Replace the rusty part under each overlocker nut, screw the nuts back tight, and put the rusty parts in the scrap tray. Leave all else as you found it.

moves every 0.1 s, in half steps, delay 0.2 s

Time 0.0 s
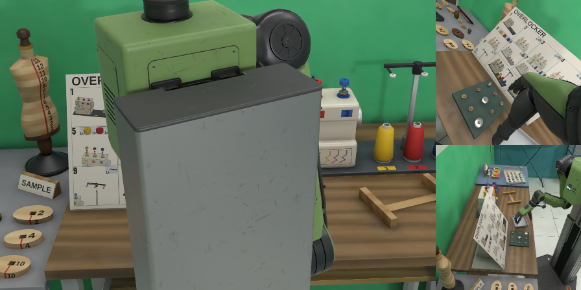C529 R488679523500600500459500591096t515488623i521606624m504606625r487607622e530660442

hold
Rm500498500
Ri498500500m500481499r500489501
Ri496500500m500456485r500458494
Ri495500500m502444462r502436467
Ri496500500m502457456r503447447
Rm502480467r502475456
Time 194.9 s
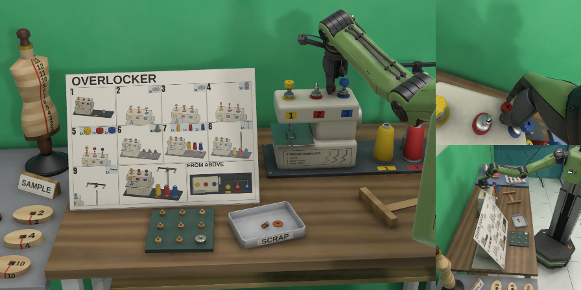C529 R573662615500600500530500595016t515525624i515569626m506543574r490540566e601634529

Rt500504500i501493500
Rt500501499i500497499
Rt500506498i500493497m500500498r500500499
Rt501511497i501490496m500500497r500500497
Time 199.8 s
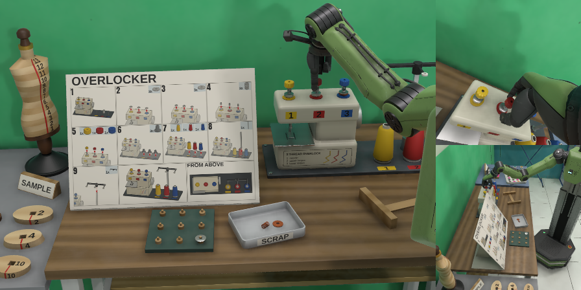C529 R562654603500600501522499597020t515525624i515577626m507543573r490540565e599639526

R442500531500472500500i500499500
R441500489502480500500r500500501
R470502456502498500500t508510500i500501500
R523504449500518500500
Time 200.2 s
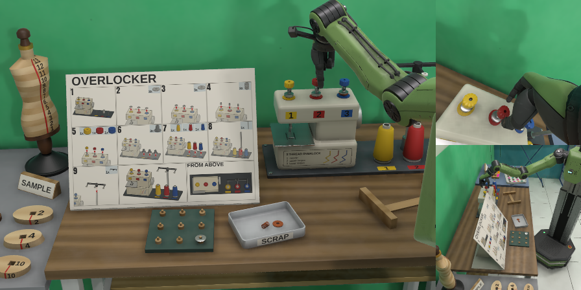C529 R562654610500600499515501599025t508516624i515568626m507543573r490540565e595633528

R558498467500528500500t500501500m500500501
R557498511500520500500
R530498544500504500500i499491499
R479498551500484500500i500497499
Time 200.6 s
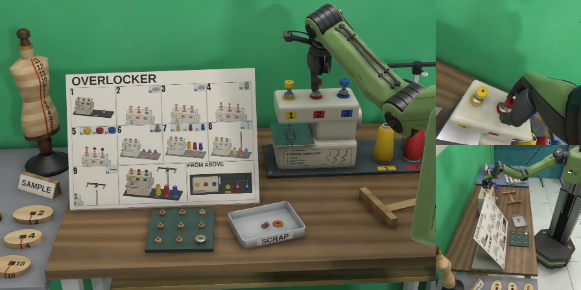C529 R562655603500600500522500597020t516525624i515577626m507543574r490540566e599639526

R442502531498472500500i500499500
R443500489500480500500
R470500456502496500500t509510500
R521504449502518500500t503506500
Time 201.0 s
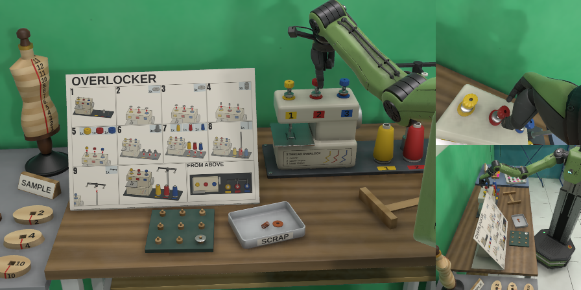C529 R562654610500600499516501599025t508515624i515568625m507543574r490540566e595633528

R558500467500530500500t501501500
R557498511t499500500
R530498544498504500500t499499500i500491499
R479498549500482500500i500497499
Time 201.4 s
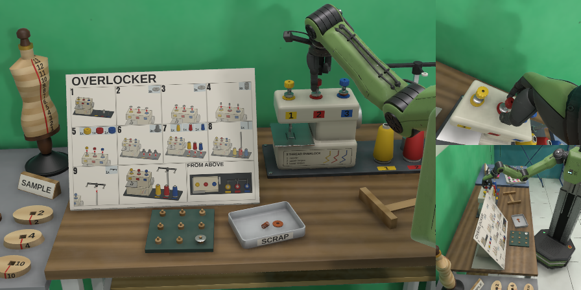C529 R562655603500600501522499597019t516526624i515577627m507543574r490540566e599639526

R442502531500472500500i500499500
R443500489502480500500i500501500
R470500456502496500500t508510499
R523504449500518500500t503505500
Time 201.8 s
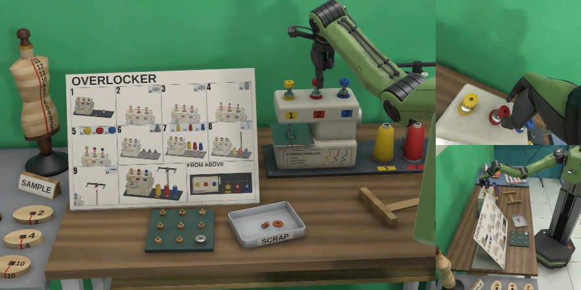C529 R562654610500600499515501599025t509516625i515568625m507543574r490540566e595633528

R558498469500530500500t500501500
R557498511
R528498544500504500500i500491499
R479498551500482500500i500497500
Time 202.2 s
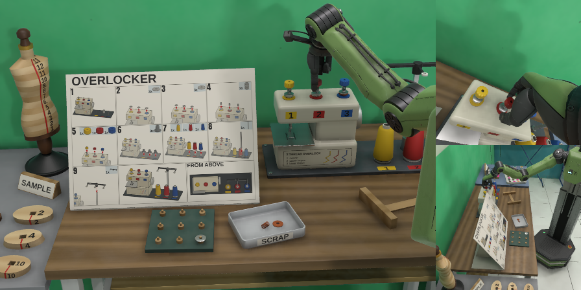C529 R562655603500600500523500597020t516525625i515577626m507543574r490540566e599639526

R442502531500472500500
R443500489500480500500
R471502454502498500500t509511500
R523504449500518500500t503505499
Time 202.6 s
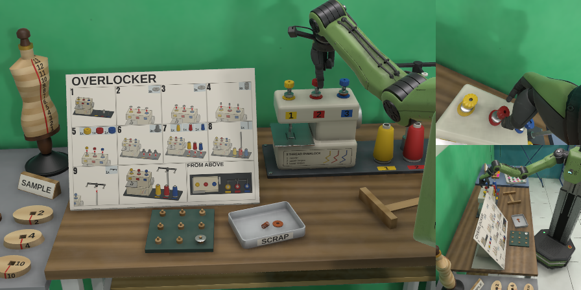C529 R562654610500600499515501599026t508515625i515569626m507543574r490540566e595633528

R558500469500528500500t501501500
R557498511500520500500i499498499
R530498542500504500500t499499500i499492498
R479496549500484500500
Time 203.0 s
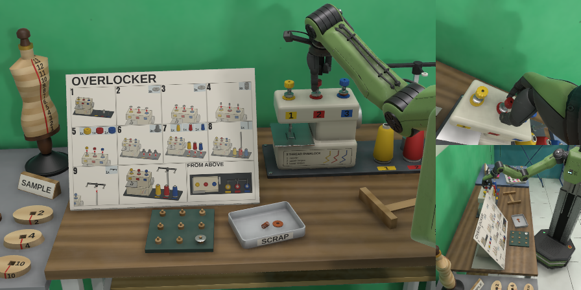C529 R562655603500600500522500597019t516525624i515576627m507543574r490540566e599639526

R442500531500472500500
R443500489500478500500i500501501
R472500456502496500500t507510500
R523504449500518500500
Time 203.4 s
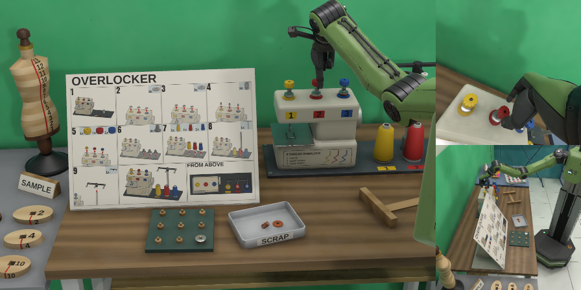C529 R562654610500600499516501599025t509515625i515568625m507543574r490540566e595633528

R556500463500530500500
R551498481498524500500t499500500i500497499
Rt499499500i500491498
R502498496500502500500
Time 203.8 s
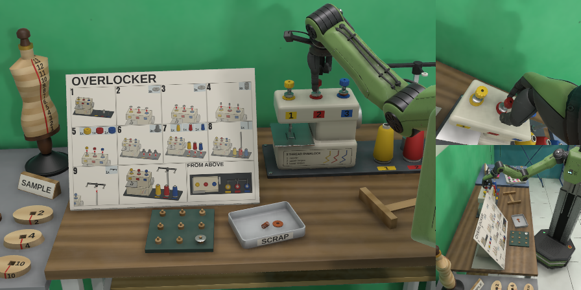C529 R563655603500600500523500597020t516525625i515577627m507543574r490540566e599639526

Ri500499500
hold
hold
hold
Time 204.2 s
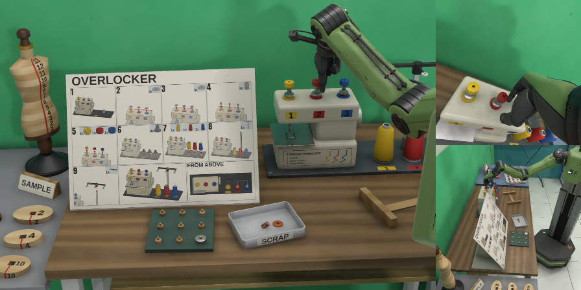C529 R565655601500600500527500596016t515524625i515568625m507543574r490540566e601639526

hold
hold
hold
hold
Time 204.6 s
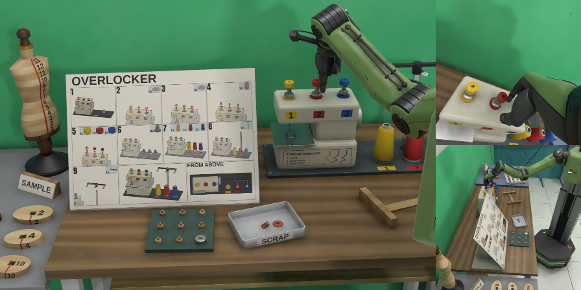C529 R566654601500600500527500596017t515524625i515569625m507543574r490540566e601639526

R506498528500498500500
R505498554500494500500
R477500555500480500500
R444502531500470500500
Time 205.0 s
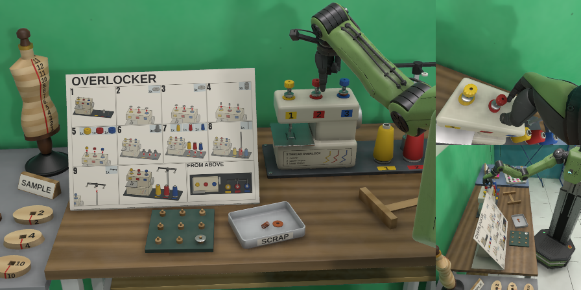C529 R566654605500600500526500596017t515524625i515569625m507543574r490540566e601638527

R443500487t504503500
R469500454502498500500t508510499
R519504449500518500500
R558500469500530500500t501502500
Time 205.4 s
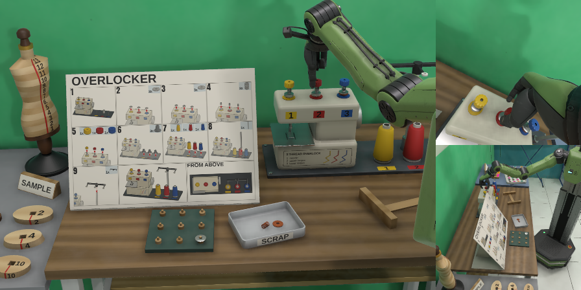C529 R558654607500600500513500599019t514522625i515569625m507543574r490540566e594634528

R559498511t499499500
R530498542500504500500i500490499
R479496549500482500500i500497500
R442502531500472500500i500499500
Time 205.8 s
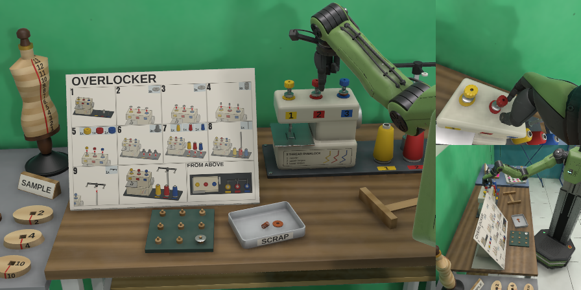C529 R566654605500600500526500597017t515525624i515570626m507543574r490540566e600638527

R443502489502480500500i500501500
R473502454502496500500t507510500
R523504449500516500500
R558498469500530500500t501502500
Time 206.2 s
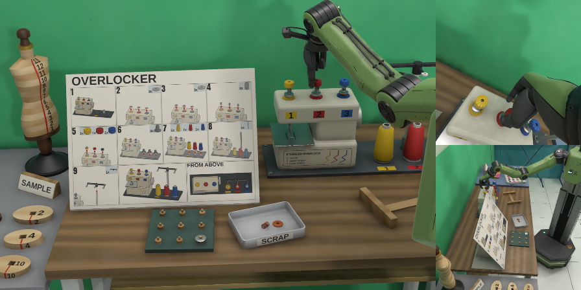C529 R558654607500600500513500599019t514522624i515569626m507543574r490540566e594634528

R557498511t499500500
R530498542498504500500t499499500i499490499
R479498549500482500500i500497499
R442502531500472500500i500499500
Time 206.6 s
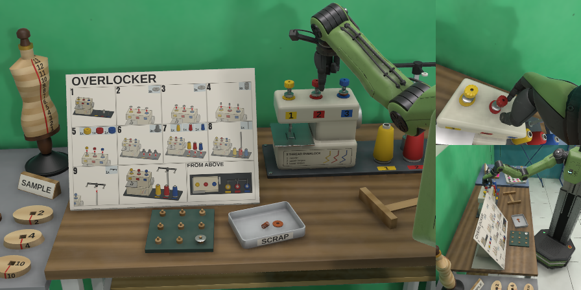C529 R566654605500600500526500597016t515525624i515570626m507543574r490540566e600638527

R443500489502480500500
R472500456502498500500t508509499
R523504449500518500500
R558498469500528500500t501501500
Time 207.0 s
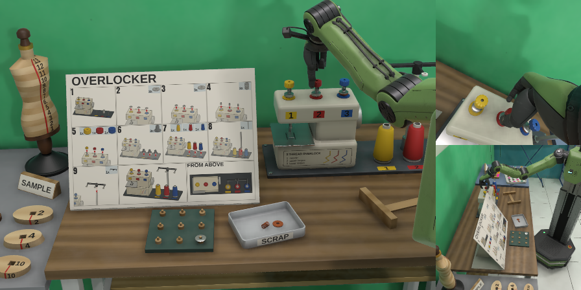C529 R558654607500600500513500599018t514522625i515569626m507543574r490540566e594634528

R558498509498522500500t499500500
R530498542500504500500i500491499
R479498549500482500500t499500500
R442502531500470500500i500499499
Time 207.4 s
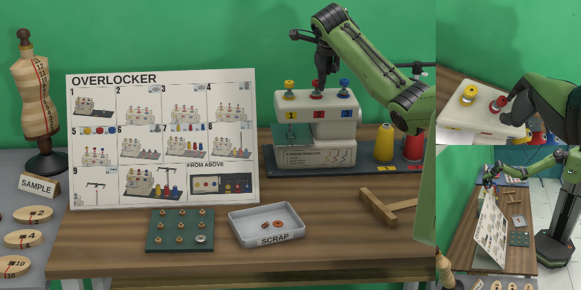C529 R566654605500600500526500596017t516525624i515570626m507543574r490540566e600638527

R443500489
R470500456502498500500t510509500i500501500
R521504449500518500500
R556500467500530500500t501501500
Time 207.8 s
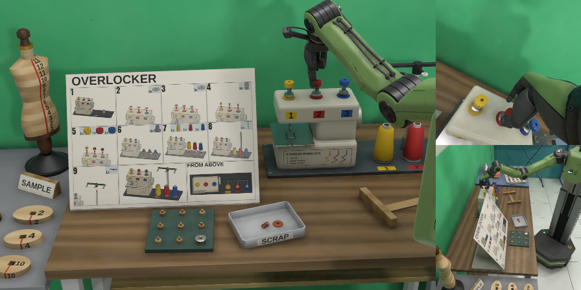C529 R558654607500600500513500599018t513522624i515568625m507543574r490540566e594634528

R554500499
R529500522498506500500i499490499
R493498524500492500500
R471502512500486500500i499499500
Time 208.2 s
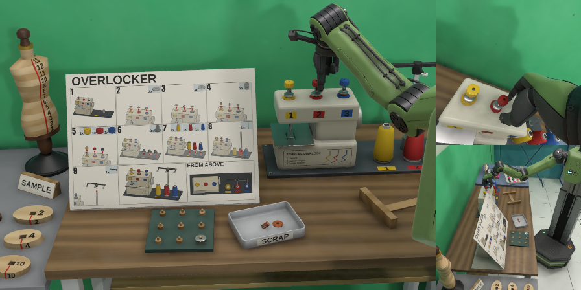C529 R566655604500600500526500597017t516525624i515571626m507543574r490540566e601639526

R476504503
hold
hold
Rt499504500i500495500
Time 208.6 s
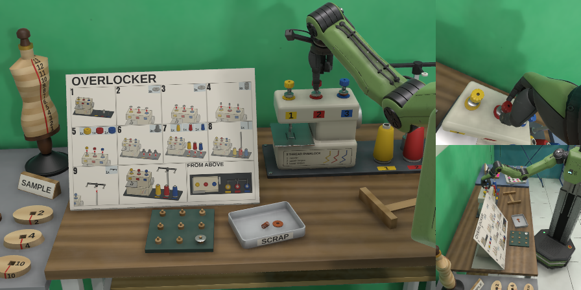C529 R562655606500600500520500598016t516525624i515569626m507543574r490540566e598637527

Ri501494500
Rt500505500i501494500
Rt500504500
Rt500501500i500497499
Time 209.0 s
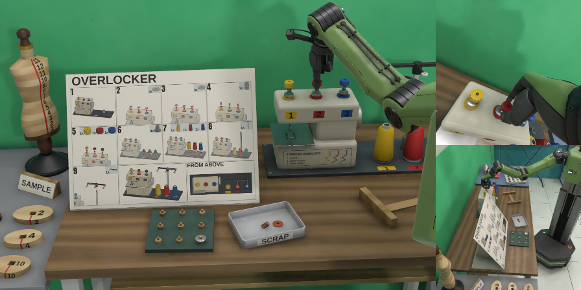C529 R562655606500600500520500598012t515528624i515565626m507543574r490540566e598637527

Rt501505499i501492498m500500499r500500499
Rt501509497i502488496m500500497r500500497
Rt501511497i502487496
Rt501512497m500500497r500500497
Rm500500497r500500497
Rm500500497r500500497
Rm500500497r500500497
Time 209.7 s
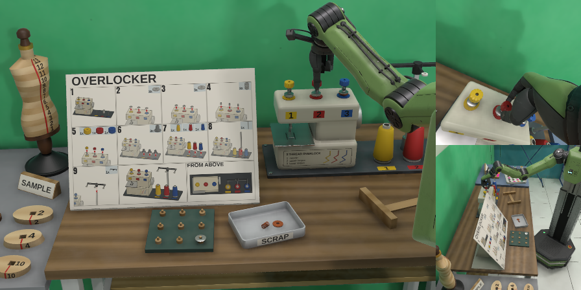C529 R562655606500600500520500598009t515529624i516563625m507543572r490540563e598637527

hold
Rt500511497m500500497r500501497
hold
Rm500500497r500501498
